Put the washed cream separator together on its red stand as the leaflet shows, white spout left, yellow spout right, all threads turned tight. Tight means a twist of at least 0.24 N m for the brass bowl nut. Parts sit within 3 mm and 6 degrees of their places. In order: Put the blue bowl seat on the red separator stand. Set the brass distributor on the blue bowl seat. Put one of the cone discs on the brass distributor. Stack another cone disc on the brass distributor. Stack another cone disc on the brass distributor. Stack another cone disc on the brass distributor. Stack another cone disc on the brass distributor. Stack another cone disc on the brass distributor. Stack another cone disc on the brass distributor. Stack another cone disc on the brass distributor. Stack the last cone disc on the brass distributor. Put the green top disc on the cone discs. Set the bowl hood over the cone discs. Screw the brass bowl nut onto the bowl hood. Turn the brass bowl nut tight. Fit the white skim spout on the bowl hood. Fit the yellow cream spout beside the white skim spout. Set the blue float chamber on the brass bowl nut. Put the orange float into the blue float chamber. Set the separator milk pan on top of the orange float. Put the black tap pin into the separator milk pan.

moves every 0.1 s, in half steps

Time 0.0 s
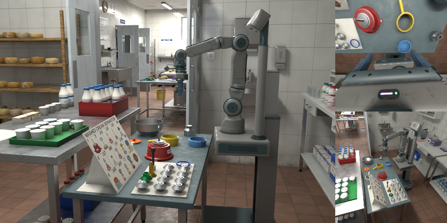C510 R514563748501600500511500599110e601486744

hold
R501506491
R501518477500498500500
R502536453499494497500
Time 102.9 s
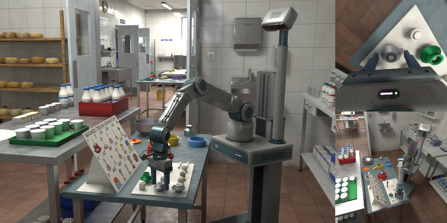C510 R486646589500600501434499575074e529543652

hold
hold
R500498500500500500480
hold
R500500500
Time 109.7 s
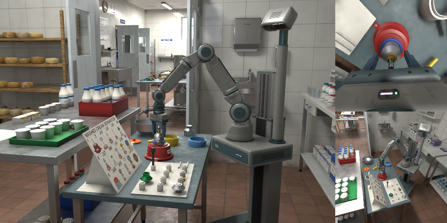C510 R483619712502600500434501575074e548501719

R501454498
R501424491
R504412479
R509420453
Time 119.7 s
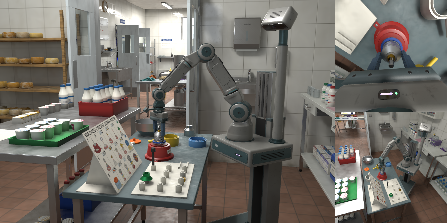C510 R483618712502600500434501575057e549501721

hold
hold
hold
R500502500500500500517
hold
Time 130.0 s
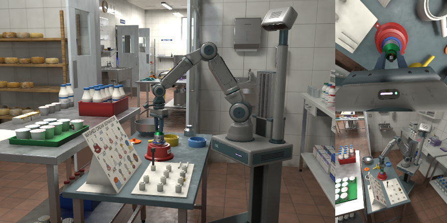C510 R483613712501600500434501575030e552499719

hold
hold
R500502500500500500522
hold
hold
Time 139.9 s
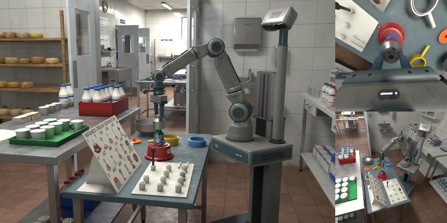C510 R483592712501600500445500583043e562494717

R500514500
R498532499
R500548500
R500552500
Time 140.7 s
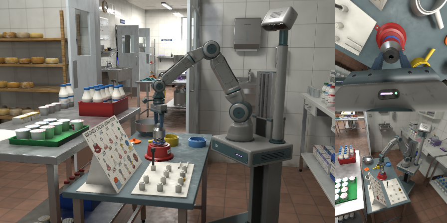C510 R482606712501600500445500583043e555497719

R500528500
R500530500
R500524500
R500514500
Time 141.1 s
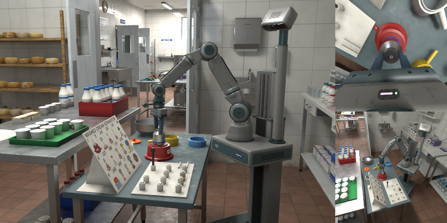C510 R482611712501600500445500583043e552499720

hold
hold
R500500500
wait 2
R500500500500500500523
hold
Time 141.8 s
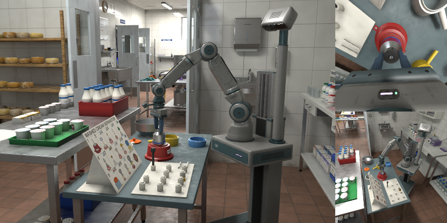C510 R482612712501600500445500583058e552499720

hold
hold
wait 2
R500480500
R501460498
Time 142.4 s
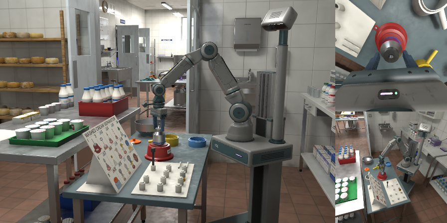C510 R482610712501600500445500583066e553499720

R504444486500498500500
R511446472500494500500
R518460443500488500500
R526480417500482500500
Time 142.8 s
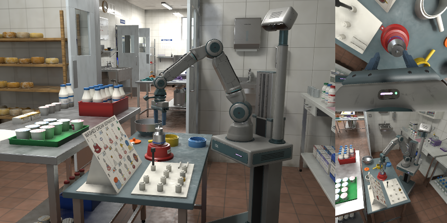C510 R485600704501600500440500580066e559495716

R531502398501474498500
R533516395500468500500e498498477
R534524393500464500500e490502479
R535526392500464500500
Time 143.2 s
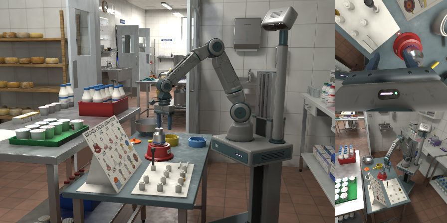C510 R491603683501600501424500565066e559495711

R534526390500464500500
R535526392498464499500
R534526393498464499500
R534526393500464500500
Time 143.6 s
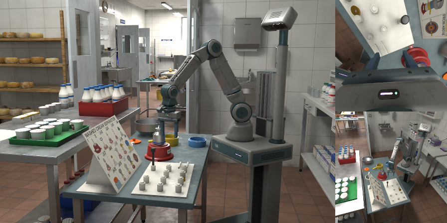C510 R497609661501600501410501544066e554497705

R534526390500464500500
R534526390500464500500
R534528393498464499500
R533530395498464499500
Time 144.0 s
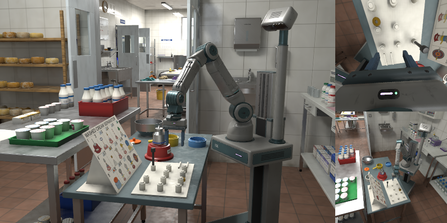C510 R504614639501600501402501521066e548501695

R533538399497464501500e459538449
R530550403499466502500e456544443
R527568415500472500500
R521576432500478500500
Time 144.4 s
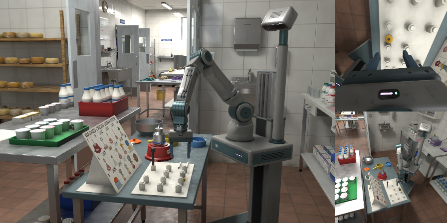C510 R509626621501600501400501499066e539509684

R513574458
R508558481497494501500
R503536495
R500518500
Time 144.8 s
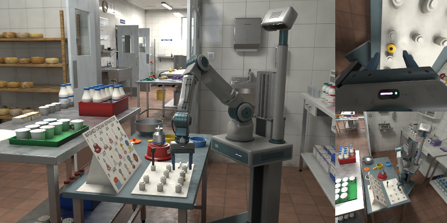C510 R511636617501600501400501495066e534516677

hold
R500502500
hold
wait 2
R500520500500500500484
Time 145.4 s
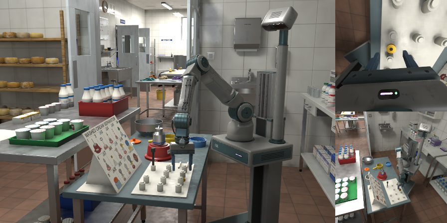C510 R511637617500600500400500495066e534517677

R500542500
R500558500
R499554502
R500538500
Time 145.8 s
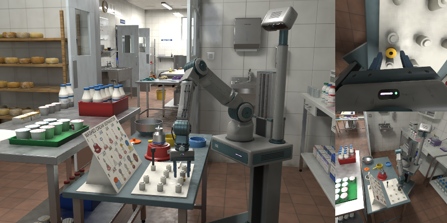C510 R511646617501600501400501495050e531522673

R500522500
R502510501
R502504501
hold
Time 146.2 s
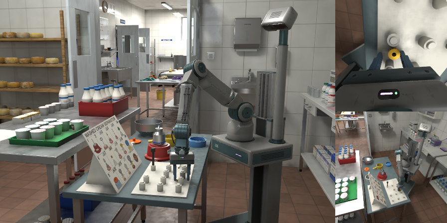C510 R510649617500600501400500495050e530523672

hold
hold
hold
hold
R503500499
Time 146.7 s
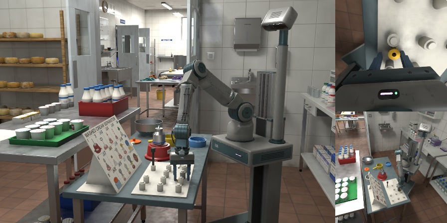C510 R510649617500600501400500495050e530523672

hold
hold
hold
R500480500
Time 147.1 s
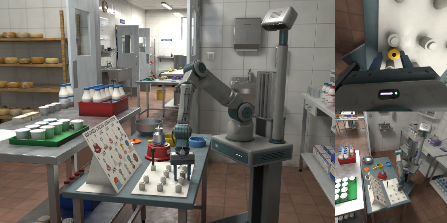C510 R511649617500600501400500495050e530523671

R500456500
R500426500
R497416501
R492428497
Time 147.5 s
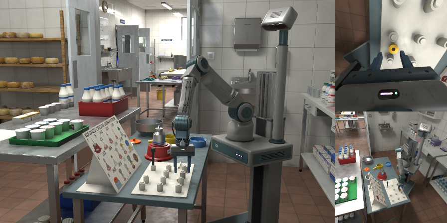C510 R511637616500600500400500495050e534517676

R489458495
R492498495
R493524496
R497530498
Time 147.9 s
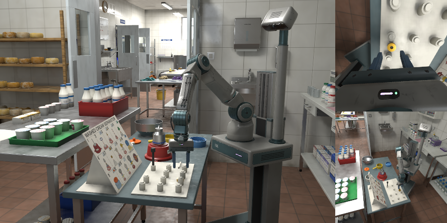C510 R509633616501600500400501495050e534516677

R498520499
R500508500
hold
hold
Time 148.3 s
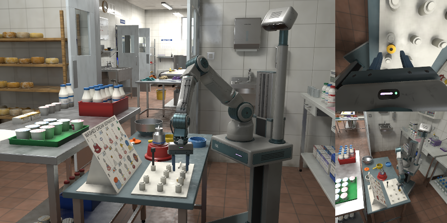C510 R509636615500600500400501495050e533518676

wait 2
R500520500e488514497
R499542502
R499558502
R500556500
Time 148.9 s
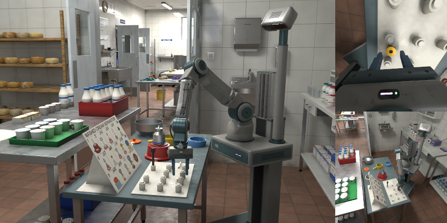C510 R509643616501600501400501495050e531521674

R502540501
R500522500
R500508500
R500502500
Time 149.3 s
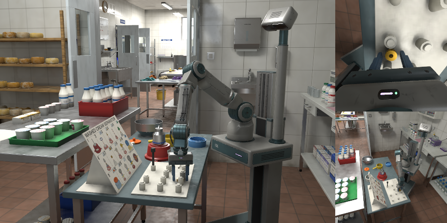C510 R509649616500600501400500495050e529525672

hold
hold
hold
R500500500502500501474
hold
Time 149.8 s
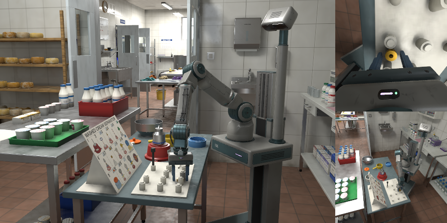C510 R509649616500600501400500495050e529525671

hold
hold
hold
hold
R500478500500500500490
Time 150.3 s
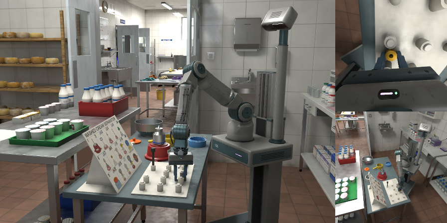C510 R509649616500600501400500495032e529525671

R499452502500498500500
R497420512500488500500
R493402529500478500500
R485396548500462500500
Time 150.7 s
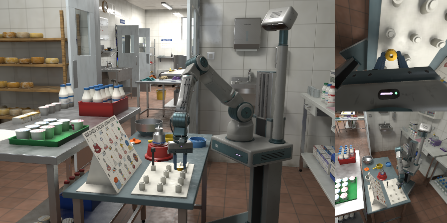C510 R508633619500600501401500485032e533517678

R481402566500448500500
R477416583501438498500e517460598
R473426592501434498500e518468600
R469440602501432498500
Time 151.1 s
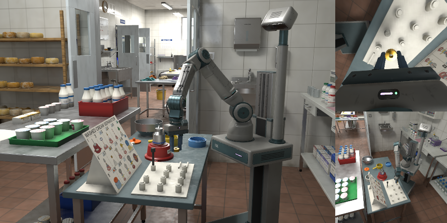C510 R503616636500600500416500445032e538508697

R469450606500432500500
R469460609500434500500
R469464609500436500500
R467466608500436500500
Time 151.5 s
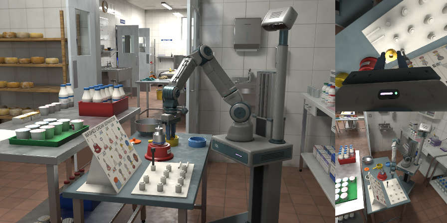C510 R497608657500600499448500414032e544504715

R466466610502434501500e524500587
R467466612503432499500e524506587
R467466612501434498500e525510586
R468466611501434498500e526512581
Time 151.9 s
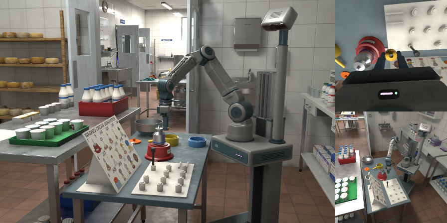C510 R491601680501600499491499400032e549504732

R469466609500436500500
R469470602500440500500
R472476597500448500500
R474488591500458500500
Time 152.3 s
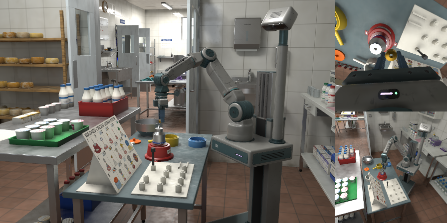C510 R486595700500600499530499405032e554508747

R475504586500470500500
R480524563500482500500
R489536538503490499500
R496530514
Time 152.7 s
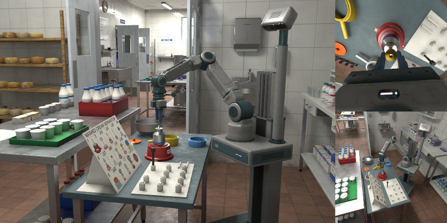C510 R483600712501600500541499409032e554513755

R499520502
hold
hold
hold
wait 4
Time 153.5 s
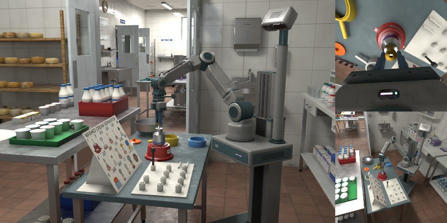C510 R483602711501600500541500409032e553514755

R502508501
R502516501499500502500
R502520501
R499518502
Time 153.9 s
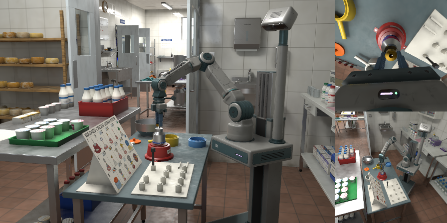C510 R483605712500600499541500409032e553514755

R500514500
R500510500
hold
hold
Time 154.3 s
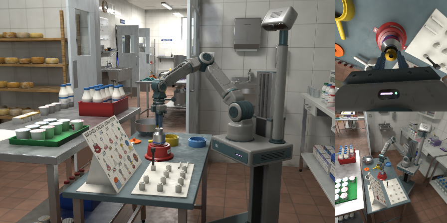C510 R483606712500600499541499409032e552515756

R501504498500520500500
R501504498500544500500
R501504498501576498500
R501502498499598497500e503474463
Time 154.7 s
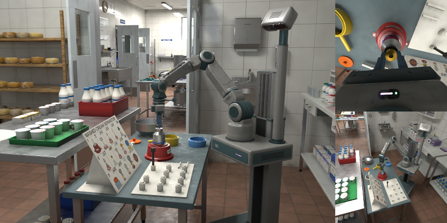C510 R483606712500600500507500400031e553512752

R501502498499614497500
R501502498499620497500
R501502498500620500500
R501502498500620500500
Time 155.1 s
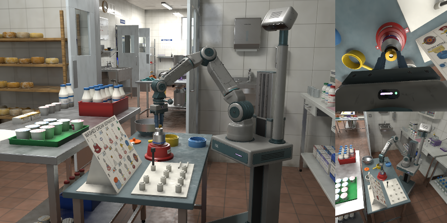C510 R483606712500600500432500426031e554506743

R501502498500620500500e503480459
R501502498500620500500
R501502498498618499500
R501502498500618500500
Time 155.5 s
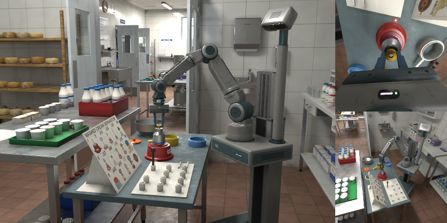C510 R483606712501600500400501499031e555502734

R501502498500620500500
R503502499500620500500
R503502499500620500500
R503502499500620500500
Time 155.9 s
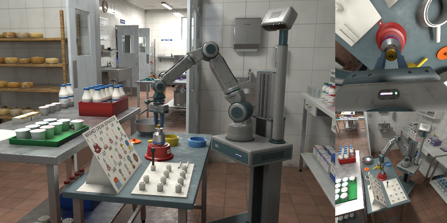C510 R483606712501600500431501573031e555499726

R503502499500620500500e501494472
R503502499500618500500
R503502499500618500500
R503502499500620500500
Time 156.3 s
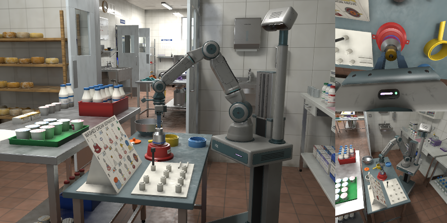C510 R483606712501600500506500600031e555498720

R502502497500620500500
R502502497500620500500
R502502497500618500500e500496478
R502502497500618500500
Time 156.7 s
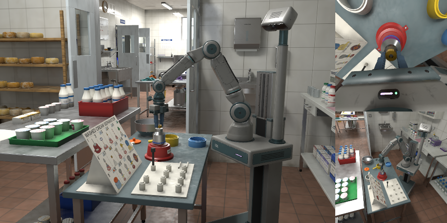C510 R483606712501600500577500564031e555497715

R502502497500620500500
R502502497501620498500
R502502497501618498500
R502500497500618500500
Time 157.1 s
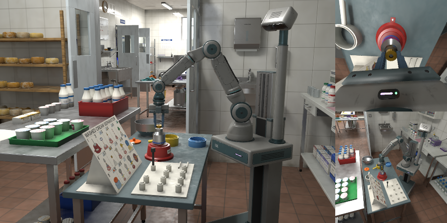C510 R483606712501600500599499487031e555496710

R502500497500620500500
R502500497501620498500e498500482
R502500497501618498500
R502500497500612500500
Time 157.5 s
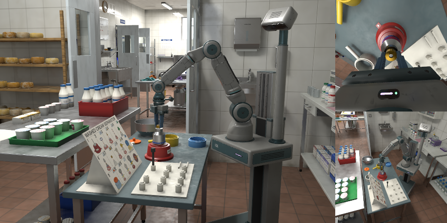C510 R483606712500600501559500419031e555496706

R502500497500594500500
R502500497498570499500
R501500498498544499500
R501500498500524500500
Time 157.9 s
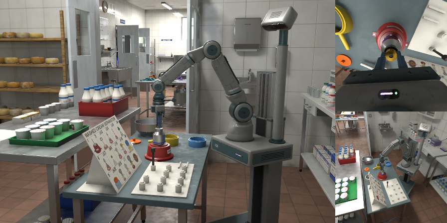C510 R483606712500600501518500402031e555496703

hold
hold
hold
R501500498498500499515
hold
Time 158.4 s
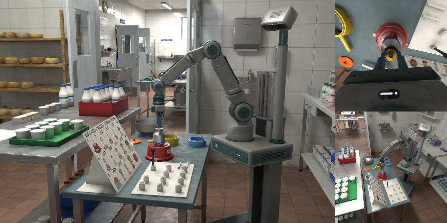C510 R483606712501600500516500401033e555496703

hold
hold
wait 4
R498502499
hold
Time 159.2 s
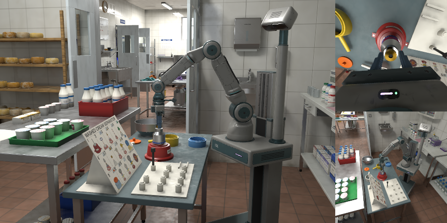C510 R483606712501600500516500401046e555496703

hold
hold
R500498500500480500500
R499498502502458501500
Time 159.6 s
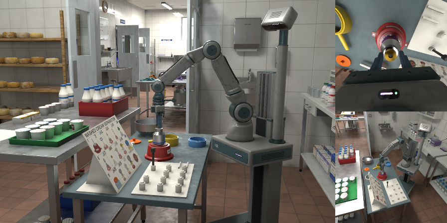C510 R483607711501600500524500403046e554496703

R501500503502428501500
R502500501500406500500
R502500501500392500500e502500525
R502498501500388500500
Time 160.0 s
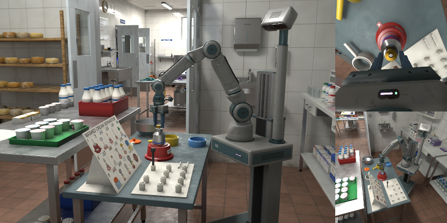C510 R483607712500600501578500437046e555496706

R502500501500386500500
R500500500501384498500
R500500500501384498500
R500500500500386500500e501502527
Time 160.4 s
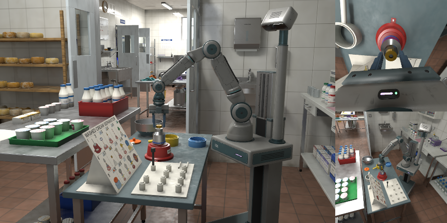C510 R483606712501600501599499511046e555496710

R500500500500386500500
R500500500500386500500
R500500500501384498500
R500500500501384498500
